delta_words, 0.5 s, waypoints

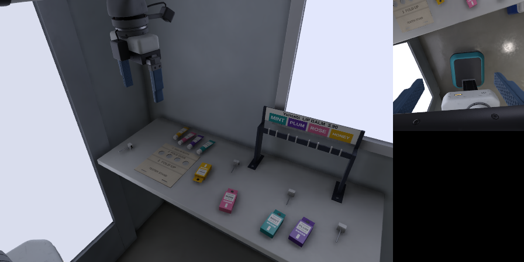R -133 240 528, 0 100 0, 70 0 -71, 110. Base. Camera 1594, -2 57 82, 100 4 0

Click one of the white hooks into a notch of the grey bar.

R up 1 B518500500
